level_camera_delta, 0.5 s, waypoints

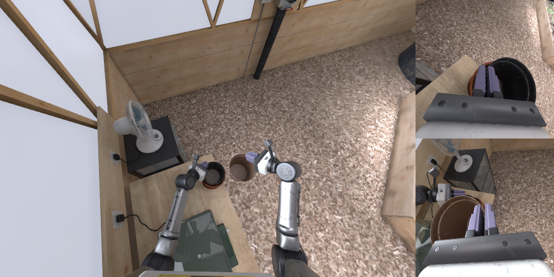R 199 630 212, -64 57 51, 69 14 71, 7. L -14 787 214, 54 56 63, 81 -14 -57, 4. Base. Head 1 64. Camera 1005, 0 90 44, 100 0 0

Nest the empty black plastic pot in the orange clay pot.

R500499500500501500497 L499543500500500500496 B500500500 E501499
